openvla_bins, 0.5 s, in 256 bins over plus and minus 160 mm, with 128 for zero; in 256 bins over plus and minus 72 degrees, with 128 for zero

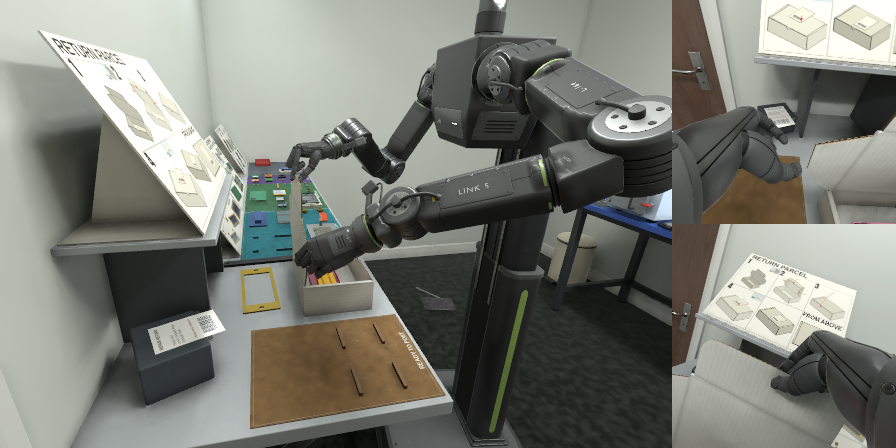R -93 -108 812, -37 91 -20, -83 -42 -36, 0, tips 13 31 105, 13 47 107, 5 36 62, -8 34 56, -18 33 50. L -46 66 645, -40 44 80, 85 -16 51, 18, tips 13 -18 105, 13 -61 105, 5 -36 63, -8 -34 56, -18 -33 50. Base. Camera 1326, 2 -94 -35

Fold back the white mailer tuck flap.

137 130 130 127 127 133 0 129 135 124 129 121 124 127 128 125 128 128 125 129 129 126 128 128 127 128 128 128 56 128 128 128 128 128 128 128 128 128 128 128 128 128 128 128 128 128 128
